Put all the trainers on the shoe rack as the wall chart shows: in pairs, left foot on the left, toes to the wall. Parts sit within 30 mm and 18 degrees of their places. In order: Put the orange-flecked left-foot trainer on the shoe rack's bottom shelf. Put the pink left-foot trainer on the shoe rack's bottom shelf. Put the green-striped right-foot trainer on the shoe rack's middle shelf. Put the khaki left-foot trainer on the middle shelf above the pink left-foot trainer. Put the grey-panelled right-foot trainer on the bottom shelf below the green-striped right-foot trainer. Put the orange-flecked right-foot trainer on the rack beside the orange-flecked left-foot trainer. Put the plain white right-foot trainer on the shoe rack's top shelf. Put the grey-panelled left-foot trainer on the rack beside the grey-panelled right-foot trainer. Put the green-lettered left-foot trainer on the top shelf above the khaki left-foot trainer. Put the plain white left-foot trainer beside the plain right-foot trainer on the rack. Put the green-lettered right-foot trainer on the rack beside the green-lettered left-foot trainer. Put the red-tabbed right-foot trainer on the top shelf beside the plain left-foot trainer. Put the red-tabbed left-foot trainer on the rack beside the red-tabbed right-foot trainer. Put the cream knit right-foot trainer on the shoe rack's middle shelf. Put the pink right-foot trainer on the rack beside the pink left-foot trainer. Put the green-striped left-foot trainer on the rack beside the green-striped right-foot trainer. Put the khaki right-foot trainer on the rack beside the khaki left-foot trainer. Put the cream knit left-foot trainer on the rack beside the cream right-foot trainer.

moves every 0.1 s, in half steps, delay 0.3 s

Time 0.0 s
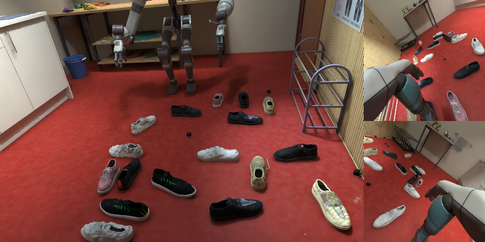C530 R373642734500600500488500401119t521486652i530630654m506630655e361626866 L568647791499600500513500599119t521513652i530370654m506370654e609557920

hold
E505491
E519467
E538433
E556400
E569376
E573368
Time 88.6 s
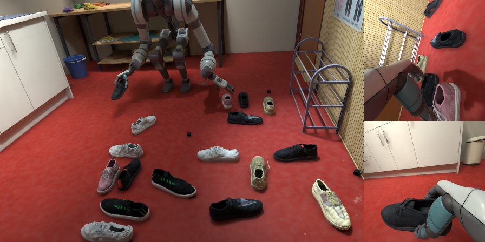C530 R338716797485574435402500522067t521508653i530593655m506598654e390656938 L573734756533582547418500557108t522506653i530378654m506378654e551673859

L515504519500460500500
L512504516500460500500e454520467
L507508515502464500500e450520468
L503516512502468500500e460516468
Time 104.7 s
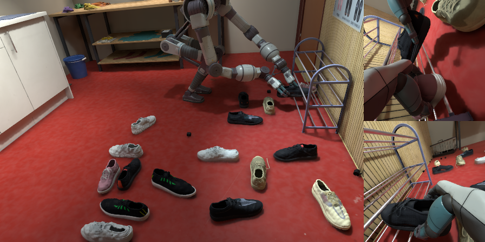C530 R697739730574565484479499402067t522507654i530593655m506598654e553681751 L730752770561579495508501600069t521487653i530397654m506399655e656648884

R545532491502500504500t501519499i499488497m500495499e564474499 Lt500499500
R533534495t500506500i500496499m500498500e556474488
R522530496502500504500t500499500i500501500m500501500e545478482
R512522496e529484486
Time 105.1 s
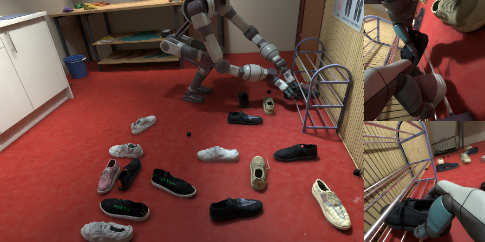C530 R710745727573566484479499402067t522507654i530593655m506598654e568676753 L730752770561579495508501600082t521493654i530391655m506392655e656648884

R508510498t501500500i500501500m500501500e519488488
R502506499
Rt501499500i500502500m500502500
Rt501496500i500508500m500508500
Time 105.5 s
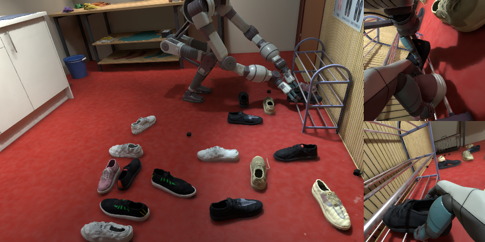C530 R716751726572568485479500402073t521504653i530595655m506599654e579671750 L730752770561579495508501600080t521492654i530392655m506392655e656648884

Rt501495500i500514499m500512499
Rt500497500i500513500m500509500
Rt499500500i500507500m500503500
Rt499503500
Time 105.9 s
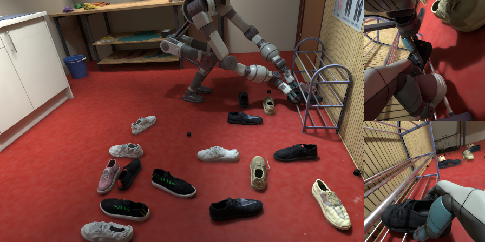C530 R716752726572568485480500402078t522502653i530598655m506603655e580671750 L730752770561579495508501600080t521492654i530392655m506392655e656648884

Rt499504500
Rt500504500
R500496500t500503500i500501500m500501500
R500488500t500503500
R500474500
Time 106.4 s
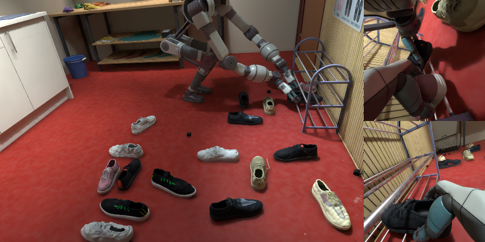C530 R716752726572568485480500402089t521501653i530611655m506611654e580671750 L730752770561579495508501600080t521492654i530392655m506392655e656648884

R499456498
R496442500t500499500i500502500m500502500 L497496499
R487436502t500498500e465512479 L496492500
R468446507m500502500 L488480499
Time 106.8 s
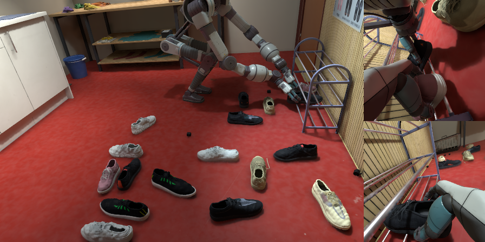C530 R716749726571568485480500402087t521504653i530611655m506611654e578671749 L730752770561579495508501600080t521492654i530392655m506392655e656648884

R441462511 L480462501
R413480519 L470448503
R396490520e394530485 L462442505
R390496521e392524485 L452444506
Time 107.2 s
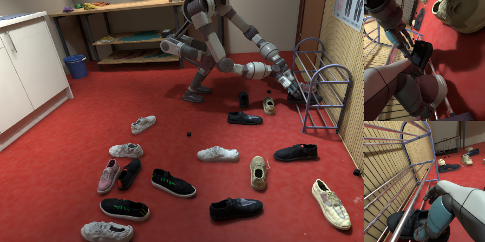C530 R713737726571568485480500402090t521503653i530613655m506613654e570674745 L729750770561579495508501600080t521492654i530392655m506392655e655648885

R391498518e394518485 L436456511
R396498502t500497500i500503500m500503500e399510481 L419470518
R405498476t500493500i500507500m500507500e409502469 L401486520
R417498445499502503500t500492500i500508500m500508500e418496456 L395492523t500504500i500496500m499496500
